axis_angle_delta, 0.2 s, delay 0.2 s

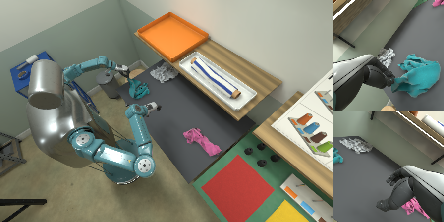R 443 -182 204, 0 17 -99, 100 0 0, 60, tips 15 10 125, 21 84 126, 4 84 125. L 484 273 144, 5 -2 -100, -93 36 -5, 0, tips 15 -44 124, 22 -50 126, 4 -41 122. Base. Camera 307 -707 1073, 21 47 -86, 79 -60 -13

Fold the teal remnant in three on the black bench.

right position: -0.1 0.0 0.4; rotation: 1.00 -0.03 -0.02 13.9; gripper: 6.1; thumb: 0.0 -0.1 0.0; index: 0.0 0.0 0.0; middle: 0.0 0.0 0.1
left position: 0.5 -2.7 7.1; rotation: -0.38 -0.90 -0.20 4.4; thumb: 0.3 -2.4 -1.1; index: -0.4 2.0 -0.9; middle: 0.1 0.3 -0.2
base: 0.0 0.0 0.0
